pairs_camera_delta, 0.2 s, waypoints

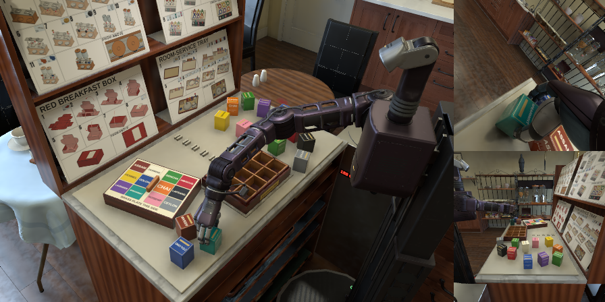R -49 249 1135, -3 77 64, -43 56 -70, 51, tips 13 7 104, 20 71 105, 6 71 105, -9 34 55, -18 33 50. Base. Camera 994, 3 -77 -64

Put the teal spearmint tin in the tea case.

position x=+0 y=+3 z=+2 rotation rx=+0.0 ry=-0.1 rz=+0.1 grip=-18 thumb thumb_x=+0 thumb_y=+15 thumb_z=-1 index index_x=+0 index_y=-6 index_z=+1 middle middle_x=+0 middle_y=-6 middle_z=+0 ring ring_x=+0 ring_y=+0 ring_z=-2 little little_x=+1 little_y=+0 little_z=-2 | base forward=+0 left=+0 turn_left=+0.0
